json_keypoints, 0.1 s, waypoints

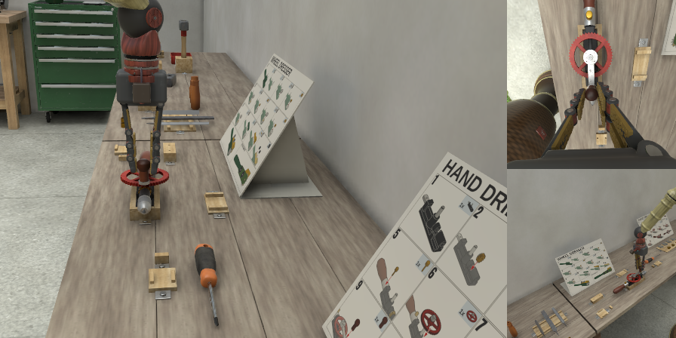R 513 151 897, -2 -1 -100, 94 -35 -1, 25. Base. Camera 174 -823 1255, 49 80 -34, 86 -51 4
{"arm": {"points": [514.7, 152.6, 1017.1, 491.9, 158.9, 897.3, 533.8, 143.3, 896.9]}, "base": [0.0, 0.0, 0.000]}

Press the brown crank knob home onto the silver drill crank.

{"arm": {"points": [514.8, 153.2, 1016.6, 484.0, 161.9, 896.8, 542.1, 140.3, 896.4]}, "base": [-0.3, -0.7, 0.000]}
